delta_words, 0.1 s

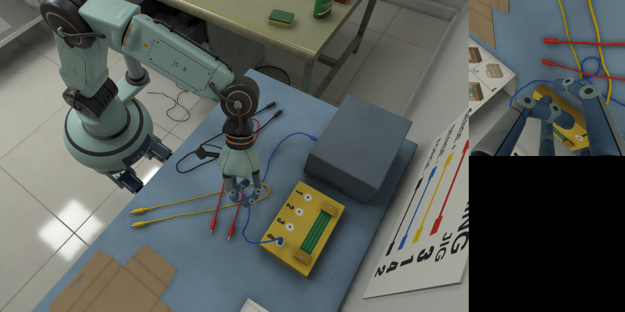R -33 649 243, -7 84 -53, 67 44 60, 28, tips 0 28 103, 17 9 146, -16 10 147. Base. Camera 744, -6 87 49, 100 6 0

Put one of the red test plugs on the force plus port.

R left 4 down 24 near 6 tipnear 1 ccw 11 tipleft 11t500500500i501500500m500500500 B500500500
